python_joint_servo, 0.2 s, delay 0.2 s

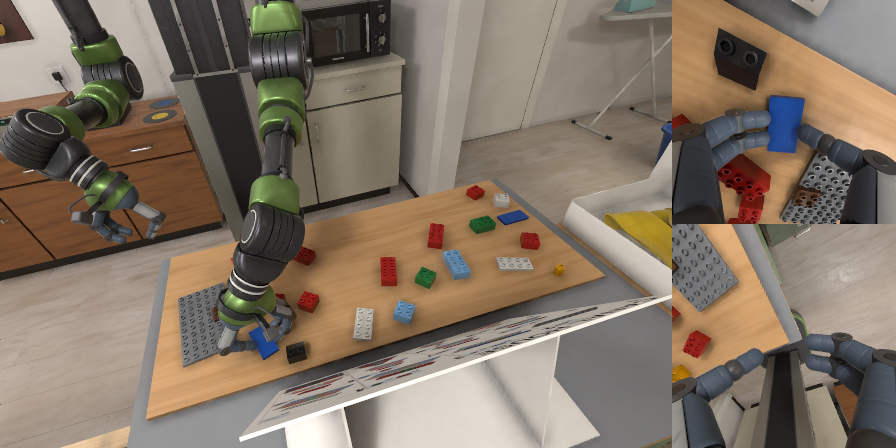R joints -1 -13 110 39 -88 104, 391 -145 122, 0 0 -100, -19 -98 0, 40, tips 0 -29 130, 12 28 131, -12 28 131. L joints -8 23 47 41 -53 105, 604 94 11, 0 0 -100, 47 -89 0, 25, tips 0 21 130, 12 -21 131, -12 -21 131. Torso joints 822. Camera 941 230 547, -76 4 -64, 13 99 -9
right.servo_j([-0.021, -0.230, 1.927, 0.682, -1.532, 1.811])
right.gripper.move(0.040)
right.move_thumb(0.000, -0.029, 0.130)
right.move_index(0.012, 0.028, 0.131)
right.move_middle(-0.012, 0.028, 0.131)
left.servo_j([-0.132, 0.405, 0.827, 0.718, -0.919, 1.829])
left.gripper.move(0.025)
left.move_thumb(0.000, 0.021, 0.130)
left.move_index(0.012, -0.021, 0.131)
left.move_middle(-0.012, -0.021, 0.131)
torso.move(0.822)

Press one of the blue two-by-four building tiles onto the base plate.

left.servo_j([-0.134, 0.401, 0.842, 0.713, -0.926, 1.839])
left.gripper.move(0.020)
left.move_thumb(0.000, 0.018, 0.128)
left.move_index(0.012, -0.019, 0.130)
left.move_middle(-0.012, -0.018, 0.129)
